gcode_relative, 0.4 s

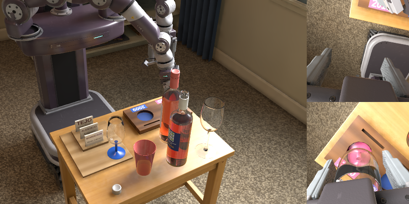R 432 255 584, 17 18 -97, 76 -65 1, 88. L 280 302 657, 0 0 -100, 0 -100 0, 94. Base. Camera 1357 -473 1416, -66 46 -60, 54 84 5

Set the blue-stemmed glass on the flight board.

T1 G91 G1 X-23.9 Y-33.2 Z47.1 A0.0 B0.4 C-0.5 S88.2
